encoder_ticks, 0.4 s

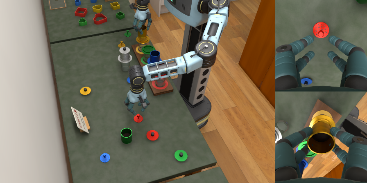R joints 100 42 -101 141 -89 82 83, 280 -95 171, 1 0 -100, -96 -28 -1, 32, tips 19 -23 130, 19 24 131, -19 26 131, -19 -25 131. L joints 73 42 -83 66 -99 81 13, 572 303 68, 0 -1 -100, 98 -18 0, 27, tips 19 22 131, 19 -22 131, -19 -22 131, -19 22 131. Torso joints 715. Base. Camera 1029 1016 1128, -36 -56 -74, -84 54 0
3183,2522,900,3652,1030,2978,2987,32,19,-23,130,19,24,131,-19,26,131,-19,-25,131,2884,2526,1101,2795,921,2968,2200,27,19,22,131,19,-22,131,-19,-22,131,-19,22,131,715,0,0,2048

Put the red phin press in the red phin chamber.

3177,2510,899,3654,1026,2973,3001,17,19,-12,127,19,6,125,-19,6,125,-19,-6,125,2884,2526,1101,2795,921,2968,2200,27,19,22,131,19,-22,132,-19,-22,132,-19,22,132,715,0,0,2048
